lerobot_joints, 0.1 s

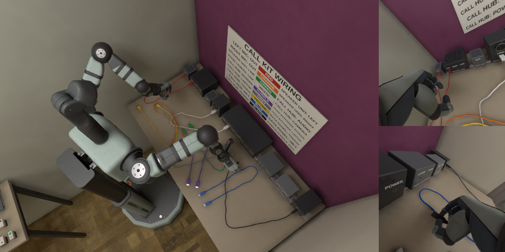R joints 106 23 10 99 51 13 94, 440 -440 36, 31 -8 -95, -29 -96 -2, 1, tips 15 28 90, 16 46 91, 6 38 52, -8 36 47. L joints 127 12 49 122 57 22 38, 483 82 204, 7 -19 -98, -94 -34 0, 10, tips 14 -23 91, 15 -55 92, 6 -37 62, -9 -34 55. Torso joints 812. Base. Camera 66 -592 1411, 26 34 -91, 66 -74 -9
{"right_j1.pos": 105.5, "right_j2.pos": 23.0, "right_j3.pos": 9.5, "right_j4.pos": 98.9, "right_j5.pos": 50.9, "right_j6.pos": 13.1, "right_j7.pos": 94.5, "right_grip.pos": 1, "right_thumb_x.pos": 14.6, "right_thumb_y.pos": 28.4, "right_thumb_z.pos": 89.6, "right_index_x.pos": 15.7, "right_index_y.pos": 46.4, "right_index_z.pos": 91.4, "right_middle_x.pos": 5.8, "right_middle_y.pos": 37.6, "right_middle_z.pos": 52.3, "right_ring_x.pos": -8.2, "right_ring_y.pos": 35.6, "right_ring_z.pos": 46.9, "left_j1.pos": 127.1, "left_j2.pos": 12.1, "left_j3.pos": 48.6, "left_j4.pos": 122.3, "left_j5.pos": 56.8, "left_j6.pos": 21.8, "left_j7.pos": 37.6, "left_grip.pos": 13, "left_thumb_x.pos": 14.1, "left_thumb_y.pos": -23.3, "left_thumb_z.pos": 90.6, "left_index_x.pos": 14.7, "left_index_y.pos": -55.4, "left_index_z.pos": 91.9, "left_middle_x.pos": 5.5, "left_middle_y.pos": -36.9, "left_middle_z.pos": 62.2, "left_ring_x.pos": -8.8, "left_ring_y.pos": -34.3, "left_ring_z.pos": 54.9, "t1.pos": 812.3, "forward.pos": 0.0, "left.pos": 0.0, "turn_left.pos": 0.0}

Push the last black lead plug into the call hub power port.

{"right_j1.pos": 105.3, "right_j2.pos": 22.7, "right_j3.pos": 9.7, "right_j4.pos": 97.8, "right_j5.pos": 51.1, "right_j6.pos": 11.9, "right_j7.pos": 94.2, "right_grip.pos": 1, "right_thumb_x.pos": 16.8, "right_thumb_y.pos": 42.8, "right_thumb_z.pos": 82.5, "right_index_x.pos": 18.6, "right_index_y.pos": 32.7, "right_index_z.pos": 82.8, "right_middle_x.pos": 5.8, "right_middle_y.pos": 37.6, "right_middle_z.pos": 52.2, "right_ring_x.pos": -8.2, "right_ring_y.pos": 35.6, "right_ring_z.pos": 46.8, "left_j1.pos": 127.1, "left_j2.pos": 12.2, "left_j3.pos": 48.5, "left_j4.pos": 122.3, "left_j5.pos": 56.7, "left_j6.pos": 21.8, "left_j7.pos": 37.6, "left_grip.pos": 13, "left_thumb_x.pos": 14.2, "left_thumb_y.pos": -23.4, "left_thumb_z.pos": 90.6, "left_index_x.pos": 14.7, "left_index_y.pos": -55.3, "left_index_z.pos": 92.0, "left_middle_x.pos": 5.5, "left_middle_y.pos": -37.0, "left_middle_z.pos": 61.4, "left_ring_x.pos": -8.8, "left_ring_y.pos": -34.3, "left_ring_z.pos": 55.0, "t1.pos": 812.3, "forward.pos": 0.0, "left.pos": 0.1, "turn_left.pos": 0.0}
